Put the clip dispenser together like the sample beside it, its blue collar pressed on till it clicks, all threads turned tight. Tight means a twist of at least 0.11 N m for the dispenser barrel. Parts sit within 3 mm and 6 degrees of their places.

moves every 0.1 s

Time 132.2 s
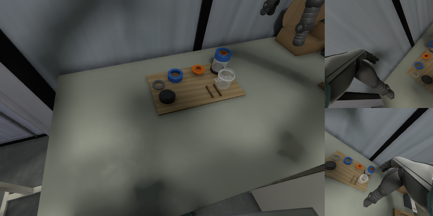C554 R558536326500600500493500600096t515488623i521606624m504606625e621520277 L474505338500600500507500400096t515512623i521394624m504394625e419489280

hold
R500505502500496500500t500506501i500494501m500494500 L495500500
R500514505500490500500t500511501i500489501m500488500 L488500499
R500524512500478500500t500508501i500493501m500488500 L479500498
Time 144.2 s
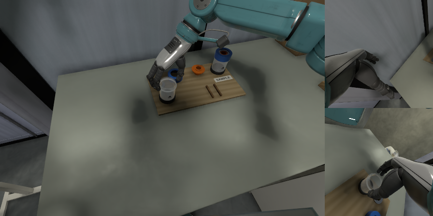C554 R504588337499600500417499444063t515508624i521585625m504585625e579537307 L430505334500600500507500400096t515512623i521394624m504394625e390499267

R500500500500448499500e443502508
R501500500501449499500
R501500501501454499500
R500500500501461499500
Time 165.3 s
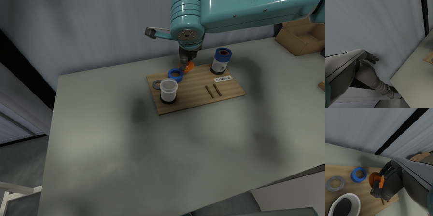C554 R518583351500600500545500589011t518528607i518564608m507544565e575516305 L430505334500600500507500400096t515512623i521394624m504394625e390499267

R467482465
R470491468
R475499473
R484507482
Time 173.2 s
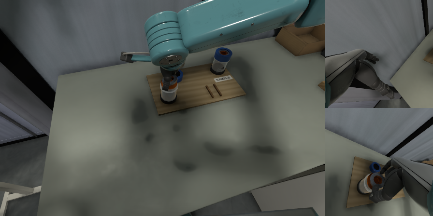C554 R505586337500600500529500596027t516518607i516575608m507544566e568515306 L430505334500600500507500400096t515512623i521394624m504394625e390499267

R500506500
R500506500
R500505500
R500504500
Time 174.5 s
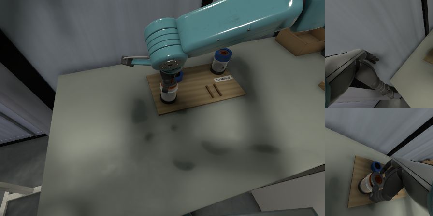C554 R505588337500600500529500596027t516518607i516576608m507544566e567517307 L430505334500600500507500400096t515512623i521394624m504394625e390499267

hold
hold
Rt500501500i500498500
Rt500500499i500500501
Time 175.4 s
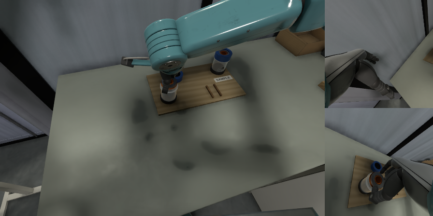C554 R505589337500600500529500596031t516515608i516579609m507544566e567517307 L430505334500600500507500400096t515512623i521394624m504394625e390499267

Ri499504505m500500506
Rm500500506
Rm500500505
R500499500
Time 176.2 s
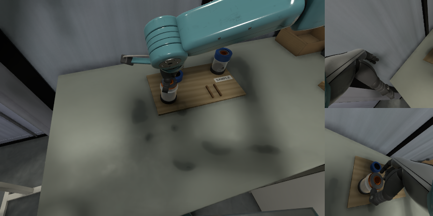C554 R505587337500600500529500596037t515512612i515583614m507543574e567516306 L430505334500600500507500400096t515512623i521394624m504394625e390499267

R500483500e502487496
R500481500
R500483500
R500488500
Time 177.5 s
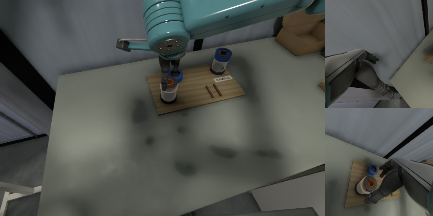C554 R505579337500600500529500596090t515491624i520605625m504587625e568511305 L430505334500600500507500400096t515512623i521394624m504394625e390499267

Rt500495499m500529503
Rm500513499
hold
R501497504t500505501i500492501m500497499
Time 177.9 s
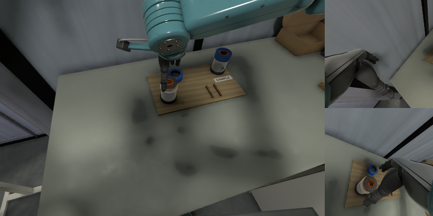C554 R505579337500600500529500596096t515488623i521605624m504606625e568511305 L430505334500600500507500400096t515512623i521394624m504394625e390499267

R503493512500499500500t500505501m500495500
R507494525500498500500t500505501i500493501m500495500
R510499539500497500500t500506500m500494500
R512509548500497500500t500511502i500494501m500496500e504511503
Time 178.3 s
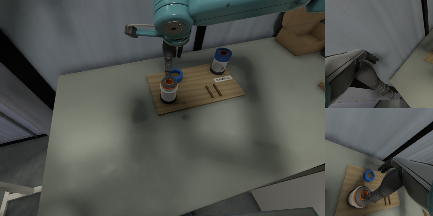C554 R507577347500600499527501596089t516494624i521597626m504600625e570513305 L430505334500600500507500400096t515512623i521394624m504394625e390499268

R512519549501496500500t500502500i500499500m500498500
R510529539501497500500t500507501i500496500m500497500
R507537525t500497499i500502499m500499500
R503535512501499500500
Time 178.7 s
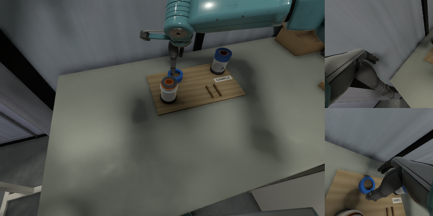C554 R512590364500600499523501597080t515500625i521594626m504596625e570521307 L430505335500600500507500400096t515512623i521394624m504394625e390499267

R500527504
R499516500
R500507500
hold
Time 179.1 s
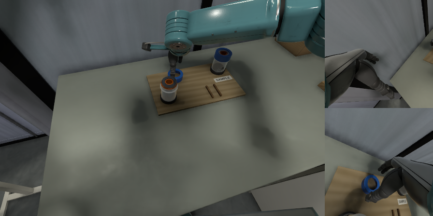C554 R512596364500600500522500597084t515497624i521596625m504596625e569526308 L430505334500600500507500400096t515512623i521394624m504394625e390499267

hold
hold
R500505500t500506500i500494500m500495500
R499511499e497503501
R499514499i500494500m500495500e497504501
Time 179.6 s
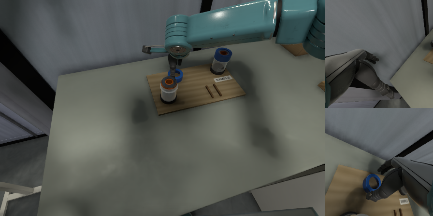C554 R512598364500600500522500597076t515502624i521591625m504593625e569527309 L430505334500600500507500400096t515512623i521394624m504394625e390499267

R500512500t500505500i500494500m500495500
R501509501t500505500i500494500m500495500
R500507500t500505500i500494500m500495500
Rt500505500i500494500m500495500
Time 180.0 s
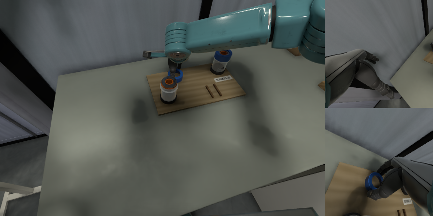C554 R512603364500600500522500597062t515508624i521584625m505586625e568529309 L430505334500600500507500400096t515512623i521394624m504394625e390499267

Rt500505500i500495500m500495500
Rt500505500i500495500m500495500
Rt500499500i500500501m500495500
Rm500495500
Rt500514499i500491499m500497499
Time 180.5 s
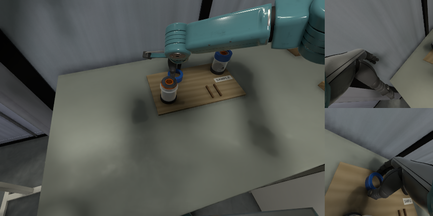C554 R512603364500600500522500597058t515508624i521582626m505581625e568529309 L430505334500600500507500400096t515512623i521394624m504394625e390499267

Rt502531495i500481496m500493498
Rt503542489i499475494m500489497
Rt503540490
Rt503541489i499473494m500486497
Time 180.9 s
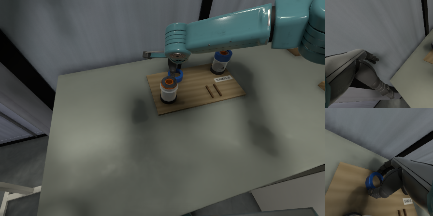C554 R512603364500600500522500597053t515512624i521579625m504581625e568529309 L430505334500600500507500400096t515512623i521394624m504394625e390499267

hold
R500499500
R500492500
R500483500
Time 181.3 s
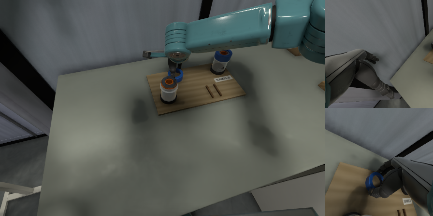C554 R512601364500600500522500597053t515512624i522579625m504580625e568528309 L430505334500600500507500400096t515512623i521394624m504394625e390499267

R499470497
R498459492e505475495
R495456483e505471493
R493460475e504474493
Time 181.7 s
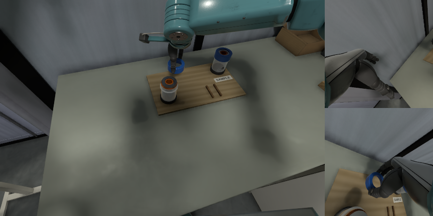C555 R511586360500600500522500597053t515512624i522579625m504580625e570519307 L430505334500600500507500400096t515512623i521394624m504394625e390499267

R491469466e504477493
R489479460e501481493
R488490459
R490499463
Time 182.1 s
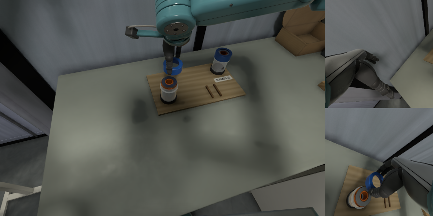C554 R507577347500600501522499597053t515512624i522579625m504580625e571511304 L430505334500600500507500400096t515512623i521394624m504394625e390499267

R493506475499500500500
R496509487
R498507494
hold
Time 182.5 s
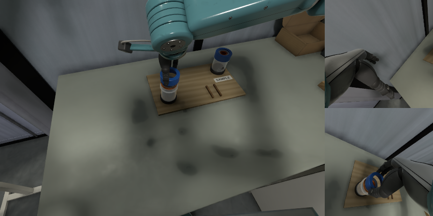C554 R505579338500600500522500597053t515512624i522579625m504580625e569512305 L430505334500600500507500400096t515512623i521394624m504394625e390499267

hold
hold
R500504500499500500500
R499507500499500499500
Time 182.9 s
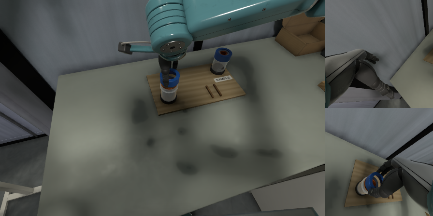C554 R504580337500600499522501597053t515512624i522579625m504580625e569512305 L430505334500600500507500400096t515512623i521394624m504394625e390499267

R499509501
R500508501
R501508500
R500507500
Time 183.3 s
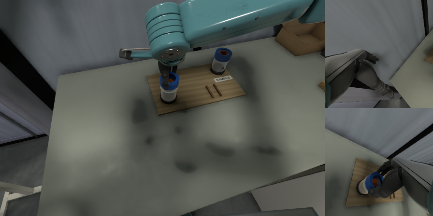C554 R504584337501600499522501597053t515512624i522579625m504580625e568514306 L430505334500600500507500400096t515512623i521394624m504394625e390499267

R500507500
R500506500
R500506500e498499500
R500507499
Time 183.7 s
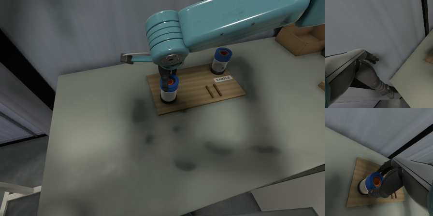C554 R504586337501600499522500597053t515512624i522579625m504580625e568515306 L430505334500600500507500400096t515512623i521394624m504394625e390499267

R500508499
R500511499
R500514498
R500515498
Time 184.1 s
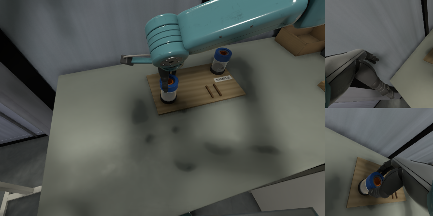C554 R504587338500600500523499597053t515512624i522579625m504580625e568515307 L430505334500600500507500400096t515512623i521394624m504394625e390499268

R500515498
R501514498
R501509499
R501504499
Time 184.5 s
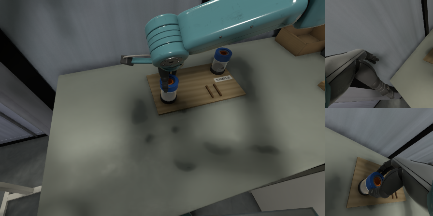C554 R504587338501600500523500597053t514512624i522579625m504580625e568515307 L430505334500600500507500400096t515512623i521394624m504394625e390499268

R501501500
R501499500
R500496500
R500494500
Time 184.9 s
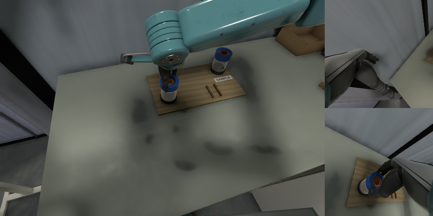C555 R504586337501600499522501597053t515512624i522579625m504581625e568515306 L430505334500600500507500400096t515512623i521394624m504394625e390499267

R500494500
hold
hold
hold
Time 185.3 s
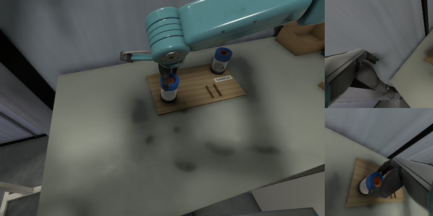C554 R504585337501600499522501597053t515512624i522579625m504581625e568515306 L430505334500600500507500400096t515512623i521394624m504394625e390499267

R500503500t501521497i499486498m500493499
R500507500t499500500i500499500m500499500
R500506500t500499500i500501500m500501500
Rt500499500i500502500m500502500
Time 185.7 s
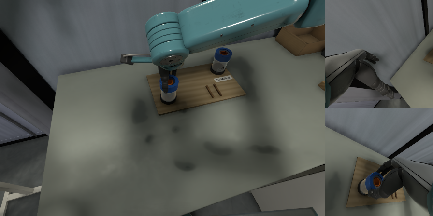C554 R504587337501600499522500597057t515509624i522580625m504581625e568516306 L430505334500600500507500400096t515512623i521394624m504394625e390499267

Rt500500499i500502500m500503500
Rt500499500i500503500m500503500
Rt500493500i500508500m500508500
R500499500t500488500i499513500m500513500
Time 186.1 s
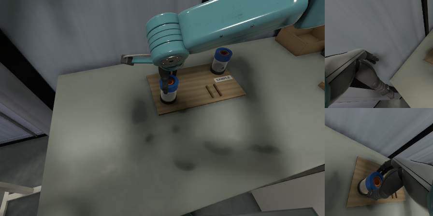C554 R504587337501600499522501597067t515505624i522586626m503588625e568516306 L430505334500600500507500400096t515512623i521394624m504394625e390499267

R500492500t500488500i499513500m501513500
R500483499t500494500i499507500m501507500
R501470497m500501500e506482493
R502460495t500501500m500499500e507475490
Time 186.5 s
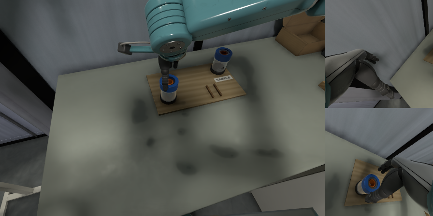C554 R505577336501600499522501597085t515496624i521596626m504597625e569512305 L430505334500600500507500400096t515512623i521394624m504394625e390499267

R504458492
R506464489
R506475489
R504484492
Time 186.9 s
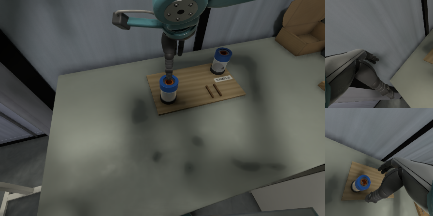C554 R507564332501600499522501597085t515497624i521596626m504596625e573504301 L430505334500600500507500400096t515512623i521394624m504394625e390499267

R502493496
R501498499
hold
hold
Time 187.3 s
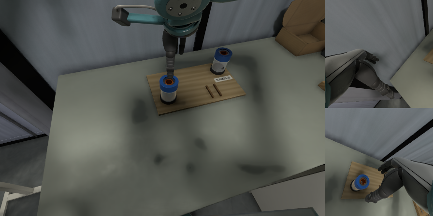C554 R507563332501600499522501597085t515497624i521596626m504596625e574503300 L430505334500600500507500400096t515512623i521394624m504394625e390499267

hold
hold
hold
hold
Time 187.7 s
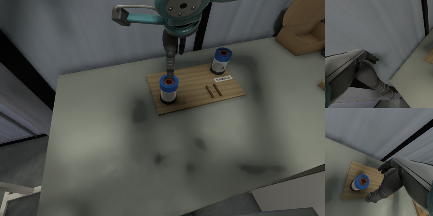C554 R507563332501600499522501597085t515497624i521596626m504596625e574503300 L430505334500600500507500400096t515512623i521394624m504394625e390499267

done
